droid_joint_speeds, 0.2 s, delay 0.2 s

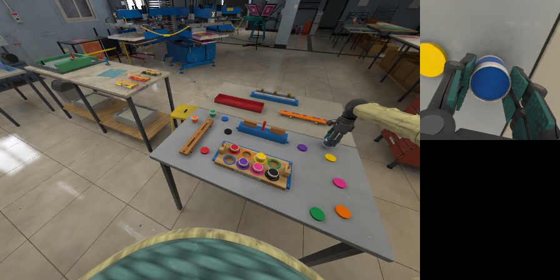R joints 98 43 60 53 110 74 -73, 940 -544 61, 1 0 -100, 98 -20 1, 47. Torso joints 686. Base. Head 14 43. Camera 131 18 680, 70 18 -69, 24 -97 0

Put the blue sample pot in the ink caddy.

[0.21, 0.09, -0.06, 0.66, -0.12, -0.05, 0.54, 0.66, 0.000, 0.000, 0.000, 0.00, 0.00, 0.00]
